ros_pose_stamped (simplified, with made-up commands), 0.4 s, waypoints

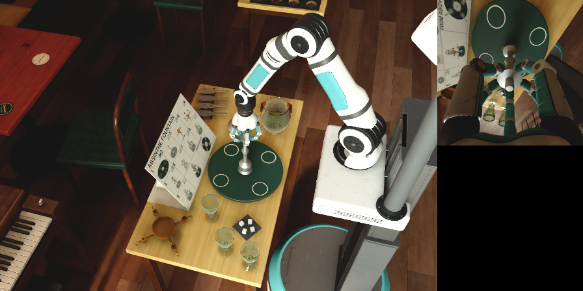R 474 -154 240, 0 0 -100, -84 54 0, 42, tips 0 -30 146, 27 -9 146, 17 23 146, -17 23 146, -28 -9 146. Base. Camera 205 952 1609, 21 -59 -78, -96 -27 -5
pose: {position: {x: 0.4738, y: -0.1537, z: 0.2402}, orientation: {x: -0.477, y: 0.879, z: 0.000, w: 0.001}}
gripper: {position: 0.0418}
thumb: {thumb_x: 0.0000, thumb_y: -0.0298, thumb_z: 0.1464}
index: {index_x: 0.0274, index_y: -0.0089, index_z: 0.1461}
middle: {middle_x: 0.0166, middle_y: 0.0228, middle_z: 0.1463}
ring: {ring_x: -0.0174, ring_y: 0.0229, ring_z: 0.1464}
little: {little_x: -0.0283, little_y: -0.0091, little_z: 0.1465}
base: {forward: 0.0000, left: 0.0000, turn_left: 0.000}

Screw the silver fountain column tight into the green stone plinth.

pose: {position: {x: 0.4730, y: -0.1545, z: 0.2402}, orientation: {x: -0.439, y: 0.899, z: 0.000, w: 0.001}}
gripper: {position: 0.0269}
thumb: {thumb_x: 0.0000, thumb_y: -0.0188, thumb_z: 0.1412}
index: {index_x: 0.0131, index_y: -0.0034, index_z: 0.1394}
middle: {middle_x: 0.0075, middle_y: 0.0107, middle_z: 0.1393}
ring: {ring_x: -0.0076, ring_y: 0.0100, ring_z: 0.1396}
little: {little_x: -0.0130, little_y: -0.0044, little_z: 0.1395}
base: {forward: -0.0004, left: -0.0007, turn_left: 0.000}
